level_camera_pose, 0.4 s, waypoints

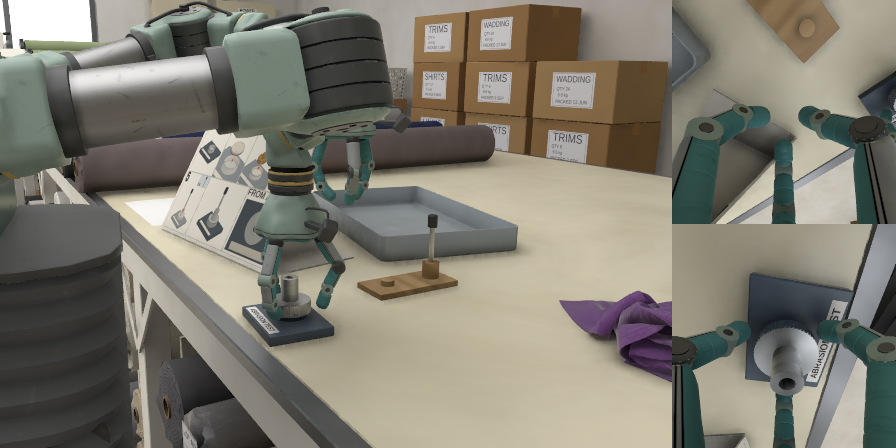R -58 302 822, 0 100 -1, -100 0 -7, 67, tips 0 -41 146, 36 20 146, -36 21 146. L 16 191 1017, 0 100 0, 25 0 -97, 30, tips 0 23 146, 20 -11 146, -20 -12 146. Base. Camera 339, 0 23 97, 100 -1 0
R485576456500600499400500493067t500500500i500500500m500500500 L504548504500600500525500403030t500500500i500500500m500500500 B500500500

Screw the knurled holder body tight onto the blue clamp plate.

R485575456500600500451500413067i501500500 Lm500501500
